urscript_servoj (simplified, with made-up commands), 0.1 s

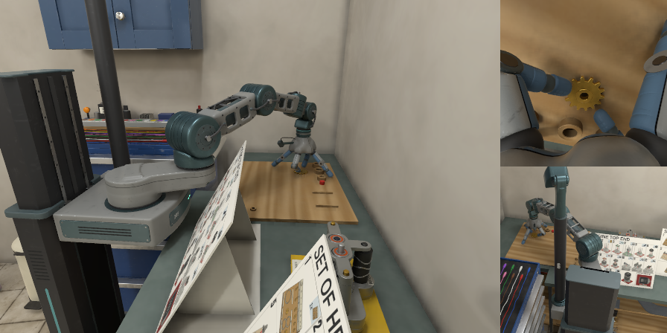R joints -24 -29 68 44 0 68 -14, 534 495 813, 0 0 -100, 39 92 0, 48, tips 0 -33 128, 124 0 138, 0 34 128, -124 0 138. Torso joints 573. Base. Camera 447 -700 1292, -10 93 -36, 99 11 0
servoj([-0.4142, -0.5110, 1.1930, 0.7603, -0.0029, 1.1922, -0.2400])
rq_move(179)
set_thumb([0.000, -0.033, 0.128])
set_index([0.124, 0.000, 0.138])
set_middle([0.000, 0.034, 0.128])
set_ring([-0.124, 0.000, 0.138])
set_torso([0.573])
set_base([0.000, 0.000, 0.0000])

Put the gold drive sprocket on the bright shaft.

servoj([-0.4192, -0.5050, 1.2128, 0.7565, -0.0026, 1.1752, -0.2415])
